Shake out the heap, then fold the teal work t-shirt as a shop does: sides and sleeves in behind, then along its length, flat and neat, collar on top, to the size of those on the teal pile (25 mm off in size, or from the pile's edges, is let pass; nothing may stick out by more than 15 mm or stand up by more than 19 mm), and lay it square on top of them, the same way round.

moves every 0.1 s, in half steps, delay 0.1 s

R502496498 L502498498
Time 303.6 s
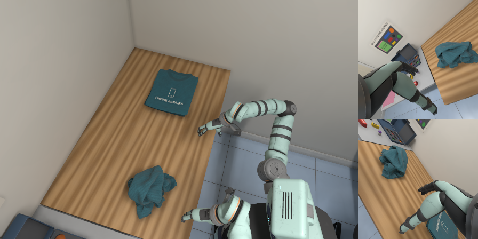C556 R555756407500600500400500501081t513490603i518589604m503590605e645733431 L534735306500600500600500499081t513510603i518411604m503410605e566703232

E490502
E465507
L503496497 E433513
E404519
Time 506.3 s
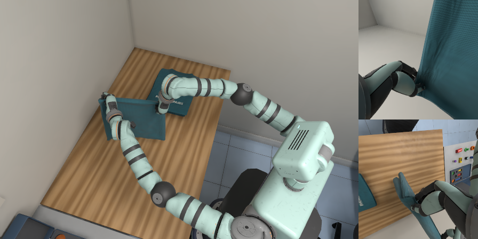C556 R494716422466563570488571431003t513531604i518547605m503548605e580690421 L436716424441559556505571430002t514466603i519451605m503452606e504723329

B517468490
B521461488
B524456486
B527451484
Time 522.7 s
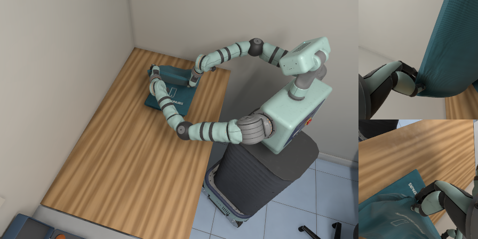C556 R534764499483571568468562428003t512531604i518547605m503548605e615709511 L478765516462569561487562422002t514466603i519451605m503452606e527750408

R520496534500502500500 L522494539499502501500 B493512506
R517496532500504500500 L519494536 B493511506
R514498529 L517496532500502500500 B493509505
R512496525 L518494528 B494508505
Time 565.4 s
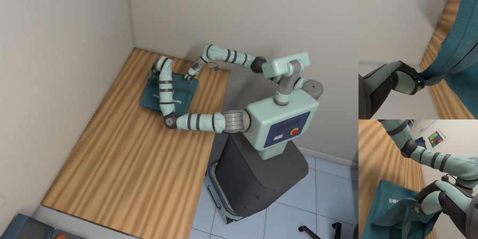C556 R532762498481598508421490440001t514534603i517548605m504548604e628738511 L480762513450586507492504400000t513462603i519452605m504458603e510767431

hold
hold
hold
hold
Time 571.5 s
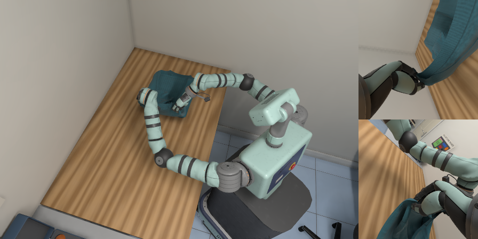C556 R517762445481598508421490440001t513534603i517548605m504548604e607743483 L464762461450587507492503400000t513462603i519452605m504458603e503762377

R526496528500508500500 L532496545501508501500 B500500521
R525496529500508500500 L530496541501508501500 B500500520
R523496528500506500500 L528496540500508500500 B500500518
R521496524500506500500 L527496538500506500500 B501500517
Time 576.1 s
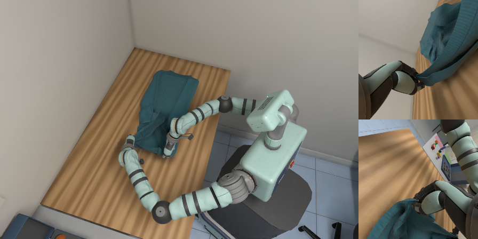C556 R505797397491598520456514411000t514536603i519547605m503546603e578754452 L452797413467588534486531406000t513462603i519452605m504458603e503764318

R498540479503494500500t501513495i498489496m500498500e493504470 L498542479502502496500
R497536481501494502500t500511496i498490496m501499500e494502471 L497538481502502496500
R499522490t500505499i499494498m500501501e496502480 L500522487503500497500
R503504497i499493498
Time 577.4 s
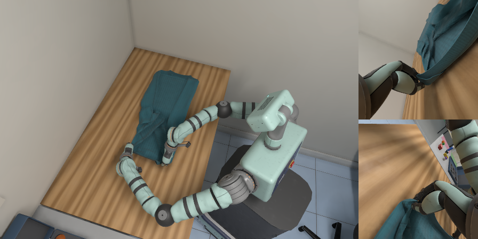C556 R503807393490597521461516409000t513535604i518548606m503546604e576756445 L450807409471588537487535407000t513462603i519452605m504458603e506771317

hold
R502502496 L500500494
R500508487497500500500e497496484 L498508486503500500500
R497514481496500501500e494492481 L497514481
R499516480495500504500e494496481 L496516480504500499500
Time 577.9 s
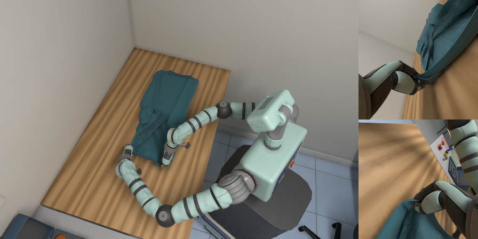C556 R502809390490598519461514409000t513535604i518548606m503546604e575755443 L449809406471588538486536408000t513462603i519452605m504458603e507773316

R500510484495500504500e498498486 L499512483504500499500t501487494i498513495m500501500
R501502492494500502500t500502499i500496498m500501500e499498493 L502502490t501495498i499508497m500498501
R502498496494500502500t500495501i500501500m500504501e499500498 L503500495t500506501i499500499m499493502
R503496497494500502500t500493501i500503500m500505501e500500503 L500498497t500510502i500498500m499492502
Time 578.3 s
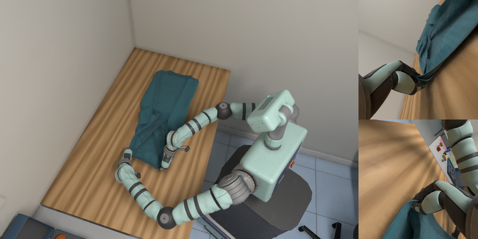C556 R502811388488598516460510409001t512534604i518548606m503547605e575754442 L449811403472587540487538408000t513464603i518452605m504456604e509775315

R503496497494500502500t500491501i500505500m501506501e500498503 L499496496t500512501i499496500m499492501
R503496497495500504500t500492500i500505499m500505500e498498501 L502494496t500509501i500494501m500494501
R503496495494500502500t500495500i500503500 L502494493m500495500
R502496490493502504500t500497500i500503500m500503500e500500497 L500494487t500503500i500497500
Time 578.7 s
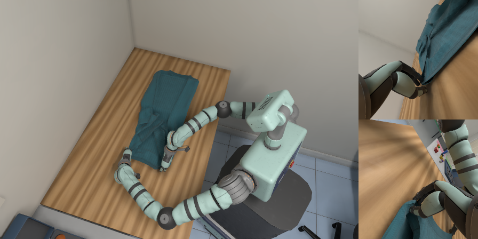C556 R501811387486598511460505408016t512525604i518553605m503553605e575753443 L448811402472587540487538408016t513475604i518447606m503447605e509775314

R501496489493504504500t500497500i500503500m500503500e499496496 L499496483t500503500i500497500m500496500
R499494490494504502500e499496496 L497496481
R501494489493504504500t500497500i500503500m500503500e497498497 L497496481t500503500i500497500m500497500
R500494487493504504500e499498496 L497494481
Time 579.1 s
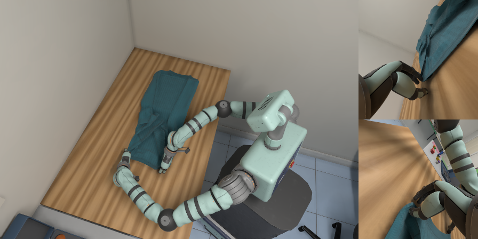C556 R501811384484598507457499410021t512522604i518556605m503556605e575752443 L447811398472587540487538408022t513478604i518444606m503443605e509775312

R505482493495508504500t501496500i500504500m500504500e498484504 L497482481497500500500t500504500i500496500m500496500
R514460498498514501500e500460518 L497466481494502500500
R521444503500518500500t500495500i500505500m500505500e500442521 L497452481492502499500t500505500i500496500m500496500
R522442505500518500500t500496500e503436519 L498448479490502498500t500504500i500496500m500497500
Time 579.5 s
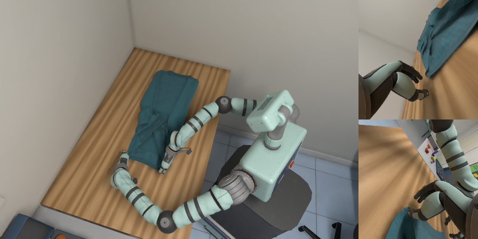C556 R502805383483598506450497413028t513519604i518560605m503560605e575747445 L446807395472588538486535407029t513481604i518440606m503440605e509772310

R529448515497520503500t500496500i500504500m500504500 L500450487490500498500t500504500m500497500
R543462535494526505500m500502500 L504456502493500498500i500498500
R555472550490530506500t500498500m500502500 L508460509493500498500t500502500i500498500m500498500
R561476553488530505500 L509458513493500498500
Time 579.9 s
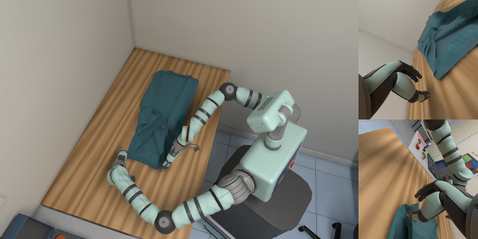C556 R510795390480598505434491426037t513515604i518564605m503564605e579725456 L446796393474591531486529405036t512485604i518436606m503436605e506762309

R562478552490530506500t500498500i500501500m500502500 L509458513494502500500t500502500i500498500m500498500
R561476550490530506500m500501500 L510460512494502500500
R558476550490530506500t500498500i500502500m500501500 L509460511494500500500t500502500i500498500m500498500
R558476550491532508500m500501500 L508460512496500498500i500499500e490472513
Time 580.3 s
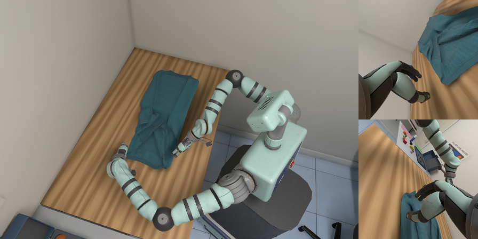C556 R523790401476597502419481444040t513513604i518565605m503566605e589725473 L447788396475593527486524404040t512487604i518434606m503434605e504757310

R557476551489532509500t500498500i500502500m500502500 L510460512496500498500t500502500i500498500m500498500e489474515
R558476553488532508500 L509458511494500500500i500499500
R558476553490532506500t500498500i500502500m500502500 L509460511493502498500t500502500i500498500
R555476553492532506500 L509458513493502498500i500499500
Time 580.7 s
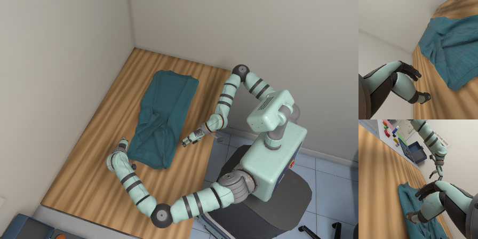C556 R534786411471596500411473464043t512512604i518567605m503567605e597728483 L449781398476594524486521403043t512488604i518433606m503432605e503752312

R557478551491532508500t500498500i500502500 L509460513494500500500t501502500i500498500m500499500
R557478551491530508500m500501500 L509460511494500500500i500499500
R545480541494524505500e542524528 L509468508
R521490519e525568521
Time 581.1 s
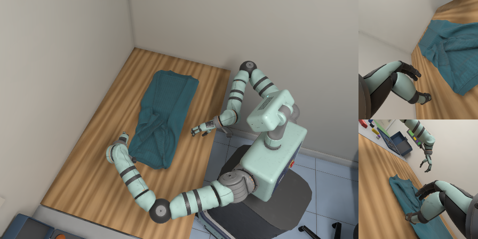C556 R547780423465594500407465488047t512510604i518569605m503569605e610732494 L450772401478595519486516402046t513490604i518431606m503432605e501747316

R504498505500504500500e515608511
Re511624501 L500498500
Re512628490
Re512630474
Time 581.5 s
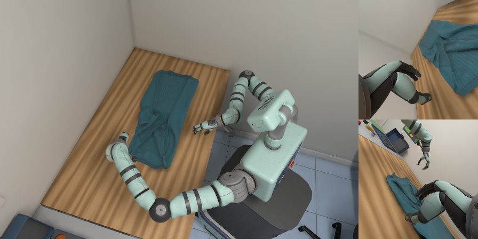C556 R547780423465594500407466490047t512510604i518569605m503569605e613757494 L450772401478596519486517402046t513490604i518431606m503432605e501747316

Re513630460
Re512628443
Re510624428
Re509618411
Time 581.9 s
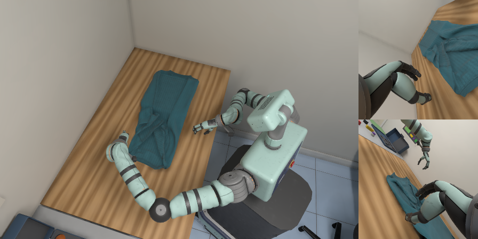C556 R547780423465594500407466490047t512510604i518569605m503569605e615784482 L450772401478595520486517402046t513490604i518431606m503432605e501747316

Re509608396
Re507594381
R510494502501504502500m500501500e508566399 L504492502498500501500t500501500i500499500m500499500
R523490515498510504500e513530457 L505484503497500500500
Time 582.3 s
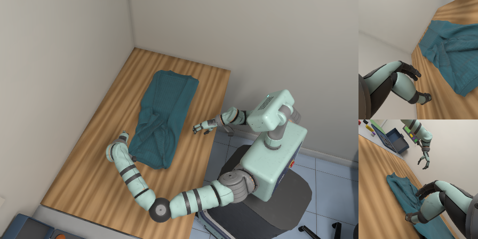C556 R547781424466594500407466490047t512510604i518569605m503569605e616802464 L450772401478596519486516402046t513490604i518431606m503432605e501747316

R531482524495516507500e516524466 L508476506496500498500
R532482528494516505500e509550372 L508476509
R521490519497512503500e504540366
R510498505e501512442 L503494497
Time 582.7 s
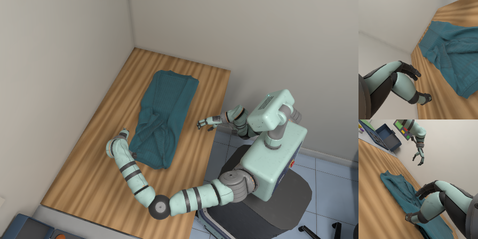C556 R553778429462593500407462502047t512509604i518569605m503570605e620812439 L451768402478596517486514402048t513491604i518431606m503431605e500745318

Ri500501500e498500491
hold
R504496502500500500500
hold
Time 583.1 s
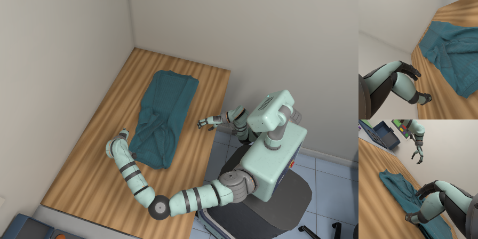C556 R553778430463593501407463503048t512509604i518570605m503570605e620813438 L451768402478596517486514402048t513491604i518431606m503431605e500745318

R503496497 L504494499
L506496500
hold
hold
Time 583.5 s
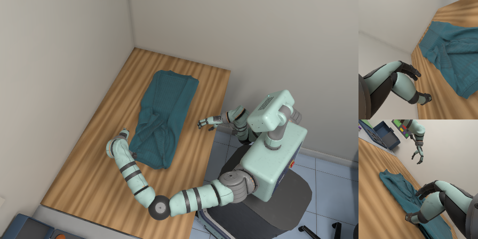C556 R553778429463593501407463502048t512509604i518570605m503570605e619812437 L451768402478596517486515402048t513491604i518431606m503431605e500745318

hold
B500499505
B502496519
B503492536
B504489550
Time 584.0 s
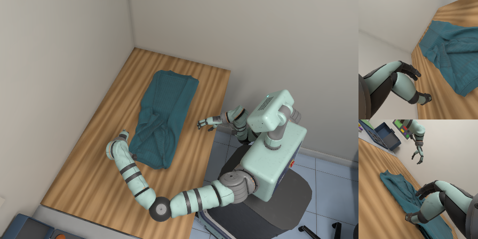C556 R551778427463593500407463499048t512509604i518570605m503570605e616812439 L450768396478596517490515402048t513491604i518431606m503431605e504745312

B505487557
B506487557
L503496501 B505489549
B503493534
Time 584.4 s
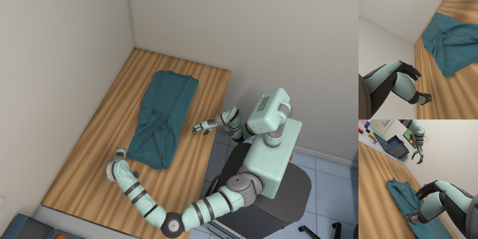C556 R544778419463593493409463483048t512509604i518570605m503570605e606812441 L450768372475596512506514401048t513491604i518431606m503431605e517745298

B501497515
hold
hold
hold
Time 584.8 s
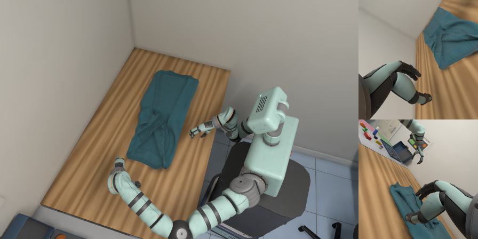C556 R542778417464593492410463479048t512509604i518570605m503570605e604812441 L450768365475596512511515402048t513491604i518431606m503431605e519745295

hold
L520502537501492497500t500499500i500501500m500501500
L536508574502482495500t500498500i500502500m500502500
L541510585502480495500t500494500i500503500
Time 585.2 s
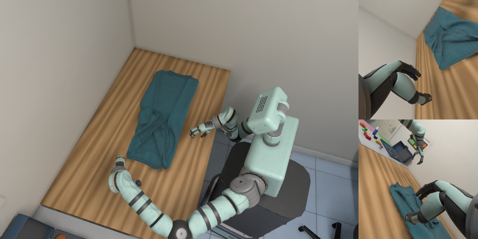C556 R542778417464593492410463479048t512509604i518570605m503570605e605812441 L453769370476596511515515402047t513491604i518431606m503431605e518745297

L543512584502480495500t500498500i500502500m500502500
L543510584502480495500t500496500i500503500
L541510585502480495500t500491499i500507499m500504499
L541512585502480495500t500497500i500502500m500501500
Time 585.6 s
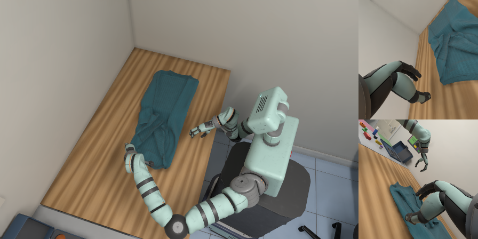C556 R542778417464593492410463479048t512509604i518570605m503570605e605812441 L461772387478597508529515405042t513487604i518433606m503433605e516745302

L543512584504482494500t500492499i500505499m500504499
L542512582504480494500t500503500i500498500m500501500
L540510583502480495500t500502500i500499500m500502500
L541510585502480495500
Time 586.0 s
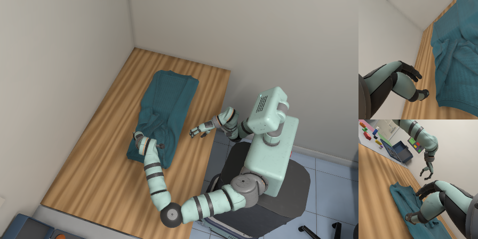C556 R542778417464593492410463479048t512509604i518570605m503570605e605812441 L470776408482598506546514412032t513482604i518437605m503436605e510747317

L541512585502480495500i500501500m500502500
L542512582502480495500t500496500i500503500m500501500
L542510582502480495500t500499500i500502500m500501500
L540510583504480494500t500497500i500502500
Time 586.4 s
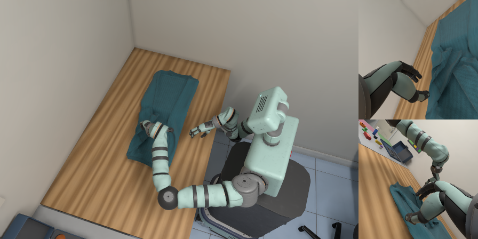C556 R542778417464593492410463479048t512509604i518570605m503570605e605812441 L479779426485599505559512420031t513482604i518438605m503438605e508748335

L540512583504480494500t500492499i500505499m500503500
L542512582502480495500t500501500i499500500m500499500
L540514578502482495500t500495500i500503500m500502500
L529524559503486496500t500503501i500499501
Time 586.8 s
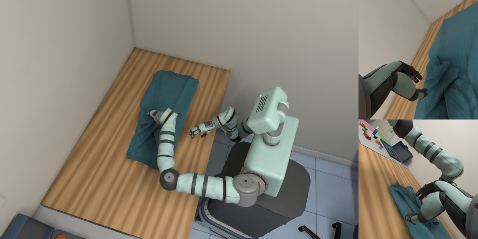C556 R542778417463593492410463479048t512509604i518570605m503570605e605812441 L488782445490599504571510431026t513479604i517441605m503439605e511750355

L517536536502490499500t500497500i500501500m500501500
L512542525502492499500t500503500i500499500m500501500
L512542525503492496500t500502500i500501500
L512542525503492496500i500500501
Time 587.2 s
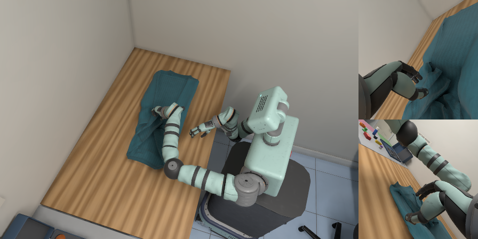C556 R542778417463593492410463479048t512509604i518570605m503570605e605812441 L491791454492600504577509437026t513479604i518441605m503440605e515754363

L512540525501492497500
L510524515502494499500
Li500500499
hold
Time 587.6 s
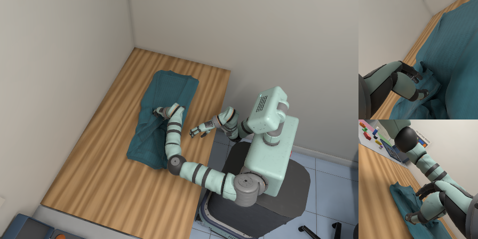C556 R543778417463593492410463479048t512509604i518570605m503570605e605812441 L493799458493600505580508441027t513480604i518441606m503441605e517758367

hold
hold
hold
L499498498
L498498496
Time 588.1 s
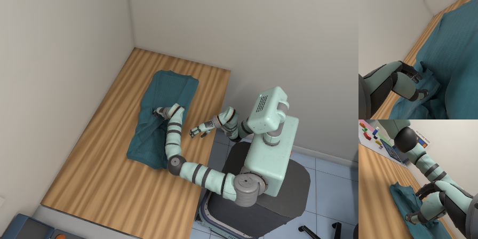C556 R542778417463593492410463479048t512509604i518570605m503570605e605812441 L493799458493600505580509441027t513480604i518441605m503441605e517758367

hold
hold
hold
L503512501t500501500i500499500
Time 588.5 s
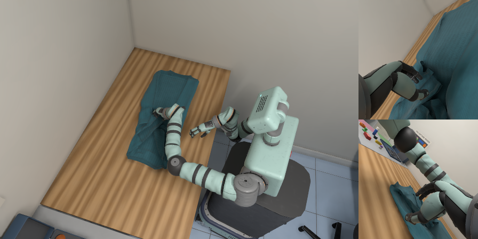C556 R542778417463593492410463479048t512509604i518570605m503570605e605812441 L493799458493600505580509441027t513480604i518441605m503441605e517758366

L505528502t500502500i500498500m500499500e505510506
L506534504
L504532505
L504528503
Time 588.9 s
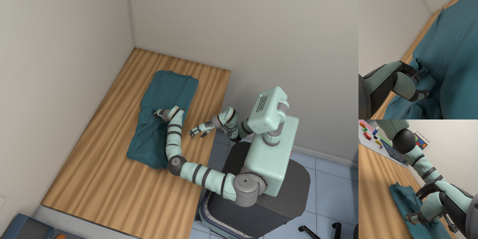C556 R542778417463593492410463479048t512509604i518570605m503570605e605812441 L493806459493600505580508441030t513482604i518439605m503440605e518761367

L504522498
L503520496
L502518499
L502510499
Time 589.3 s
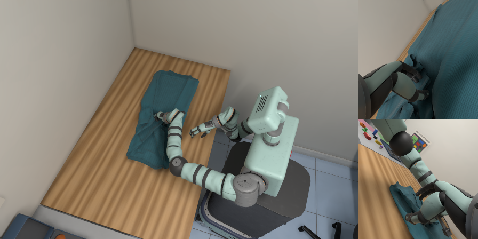C556 R542778417463593492410463479048t512509604i518570605m503570605e605812441 L493812459493600505580509441030t513482604i518439605m503440605e519763368

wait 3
Lt500498500i500502500m500502500
Lt500495499m500501500
Lt501487497i500507498m500503499
Lt502480494i500512497m500506498
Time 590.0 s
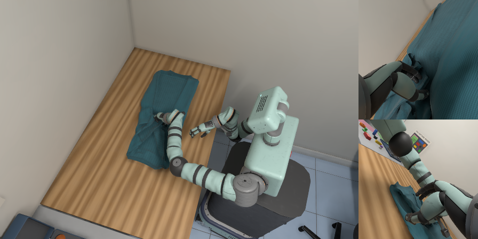C556 R542778417463593492410463479048t512509604i518570605m503570605e605812441 L493812459493600505580509441026t513479604i518441605m503441605e519764368

hold
L500496500t501489497i500508498m500505499
Lm500504500
Lt500495499i499505499m500504500
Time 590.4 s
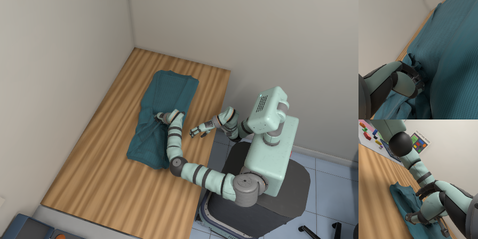C556 R542778417463593492410463479048t512509604i518570605m503570605e605812441 L493812459493600505580509441002t514463599i518451602m503447603e519764368

Lt500495499i499506499m500504500
L500498500t500494498i499507498
Lt500493498i500508498m500503500
Lt501492497i500509497m500503499
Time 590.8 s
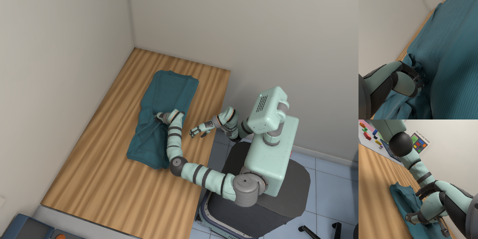C556 R542778417463593492410463479048t512509604i518570605m503570605e605812441 L493812459493600505580509441000t514462600i517451603m503451603e519764368

hold
L500496500t501491497i500510497m501503499
hold
Lm500503499
Lt501490496i499511496m500504499
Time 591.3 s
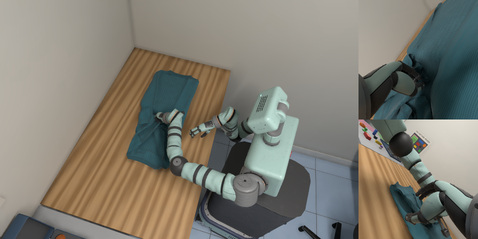C556 R542778417463593492410463479048t512509604i518570605m503570605e605812441 L493812459493600505580509441000t514462602i518451605m504453603e520764368

hold
Lt501489495
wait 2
L498482496
L497470493i499512496
L497466490
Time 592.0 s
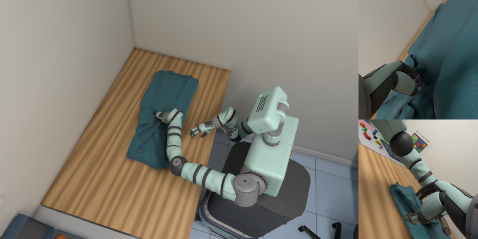C556 R542778417463593492410463479048t512509604i518570605m503570605e605812441 L492809459493600505580509441000t514462602i517451605m504454603e519762367

L498466492t501488495m500503499
L497466493i500512495m500504499
L498468492
L499480494
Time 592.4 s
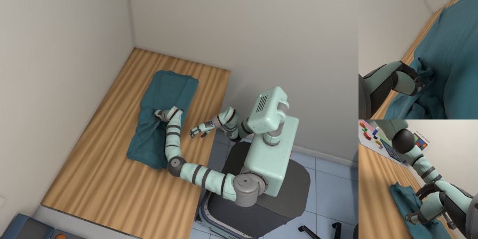C556 R542778417463593492410463479048t512509604i518570605m503570605e605812441 L491803457493600505580509441000t514463602i517452605m504454604e517760366

Lt501487494i499513495
L502496499m500504498
hold
L502496499
L496486495501502502500
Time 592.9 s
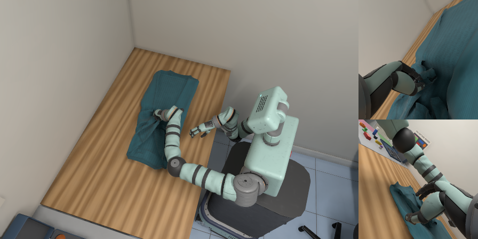C556 R542778417463593492410463479048t512509604i518570605m503570605e605812441 L491802457493600505580509441000t514463602i517452605m503455604e517759365

L481458483502504504500e487476482
L471436472504506505500
L467430469505506506500
L465430470503506507500
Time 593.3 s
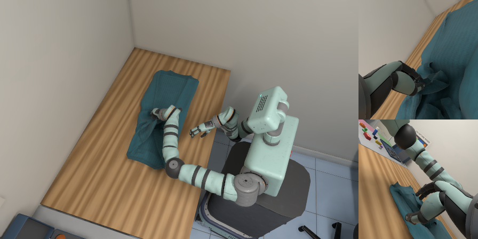C556 R542778417463593492410462479048t512509604i518570605m503570605e605812441 L486792453490599508578512439000t514463602i517452605m503455604e513753359

L465430470504506505500
L459434471505506506500
L447440473507506510500
L433446472510506511500
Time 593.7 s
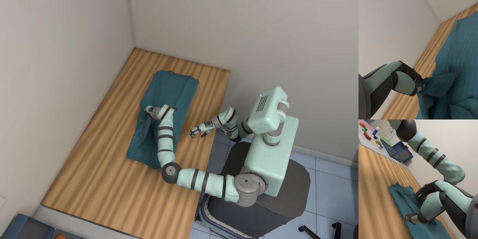C556 R542778417463593492410463479048t512509604i518570605m503570605e605812441 L476778447486598512574519436000t514463602i517452605m503455604e510748352

L429450472510506511500
L431450473510504511500
L431450473511504513500
L430458479511506513500
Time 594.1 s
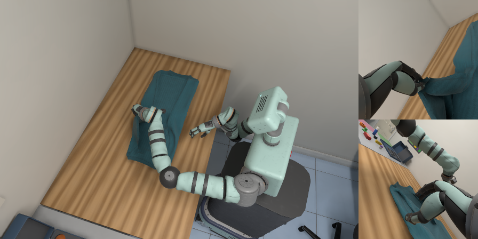C556 R542778417463593492410463479048t512509604i518570605m503570605e605812441 L460767441479596520570529434000t514463602i517452605m503455604e509745347

L429480490510504511500
L428500499509502509500
L429508505509504509500
L434506505509504509500
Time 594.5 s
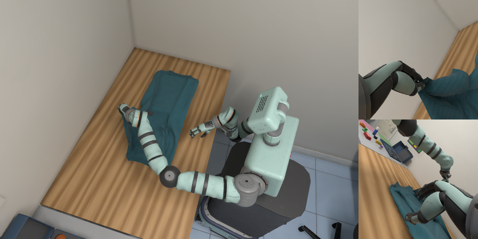C556 R542778417463593492410463479048t512509604i518570605m503570605e605812441 L443764439473592528565539434000t514463602i517452605m503455604e510745352

L450504502506502508500
L462502503505500506500
L461496503505500506500
L477500502504500505500e540462592
